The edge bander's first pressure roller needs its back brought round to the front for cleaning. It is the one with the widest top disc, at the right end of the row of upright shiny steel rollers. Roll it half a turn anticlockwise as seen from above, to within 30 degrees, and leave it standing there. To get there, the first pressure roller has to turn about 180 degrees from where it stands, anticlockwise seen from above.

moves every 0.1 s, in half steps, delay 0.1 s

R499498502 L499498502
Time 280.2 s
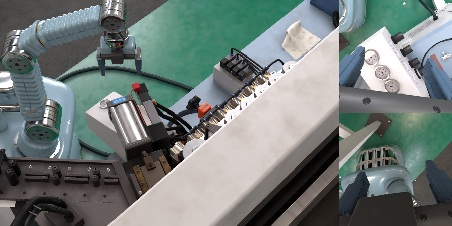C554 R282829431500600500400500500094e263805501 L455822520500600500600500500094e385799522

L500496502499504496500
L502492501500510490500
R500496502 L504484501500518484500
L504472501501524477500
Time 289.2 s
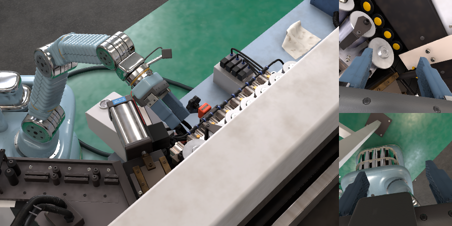C554 R283828432500600500400500500094e263804501 L499778447568541439472438427078e408803520

L470494538
L484498520
L494498508
hold
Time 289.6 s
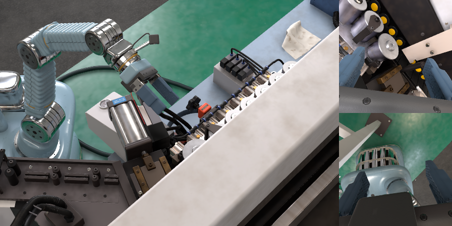C554 R282828432500600500400500500094e263804501 L492777456568540438471437428094e398800526

hold
hold
hold
hold
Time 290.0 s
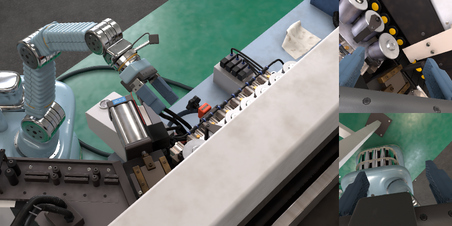C554 R283828432500600500400500500094e263804501 L492777456568540439471438427094e398800526

hold
hold
hold
hold
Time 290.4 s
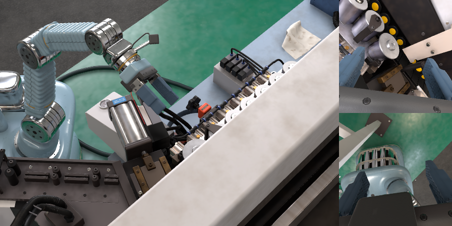C554 R283828432500600500400500500094e263804501 L492777456568540439471438427094e398800526

done
